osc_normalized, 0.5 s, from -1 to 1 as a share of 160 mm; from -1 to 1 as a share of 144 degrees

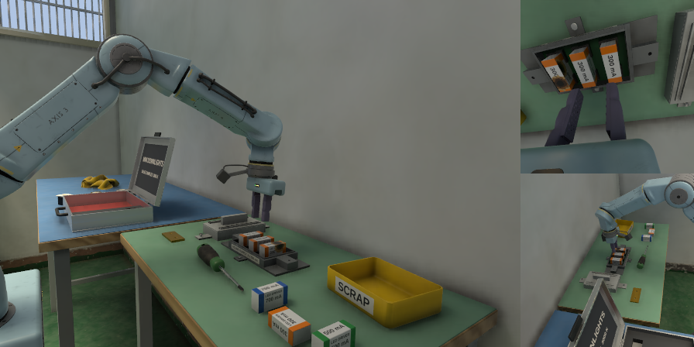R 623 -83 90, -10 -1 -100, 0 100 -1, 32. Base. Camera 192 -733 278, 56 82 -12, 83 -56 1

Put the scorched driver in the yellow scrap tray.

[-0.049, -0.355, -0.001, 0.002, 0.013, 0.000, 0.12, 0.000, 0.000, 0.000]
